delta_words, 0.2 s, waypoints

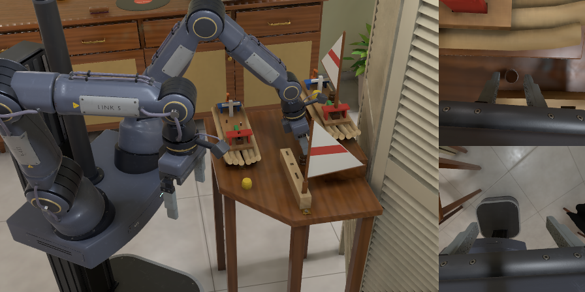R -94 686 769, 0 100 0, -42 0 -91, 110. L 224 922 1237, 27 96 3, 10 0 -100, 38. Base. Camera 990, -2 59 80, 100 4 0

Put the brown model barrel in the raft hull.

R right 0 L down 9 tipaway 0 B500500500
